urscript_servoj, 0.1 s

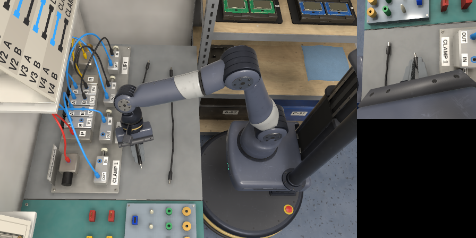R joints -3 33 76 30 79 71, 514 136 50, -12 48 -87, 97 26 0, 11. Torso joints 301. Base. Camera 426 545 1073, -4 -48 -88, -100 1 4
servoj([-0.0572, 0.5733, 1.3190, 0.5211, 1.3865, 1.2330])
rq_move(229)
set_torso([0.301])
set_base([0.000, 0.000, 0.0000])

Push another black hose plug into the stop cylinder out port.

servoj([-0.1067, 0.5891, 1.2029, 0.3513, 1.4540, 1.2340])
rq_move(255)
